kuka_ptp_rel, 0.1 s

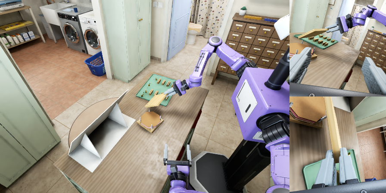R joints 115 48 56 128 14 66 5, 553 -125 147, 81 15 -56, 58 -21 79, 12. L joints 118 72 29 91 50 -95 90, 468 284 163, 8 -100 6, -99 -7 13, 94. Torso joints 775. Base. Camera 542 710 868, 14 -73 -67, -98 -19 -1

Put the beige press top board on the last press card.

R: PTP_REL {A1 -1.24, A2 -4.86, A3 -1.10, A4 -1.37, A5 -5.51, A6 5.36, A7 1.47}
R: GRIP(0.0)
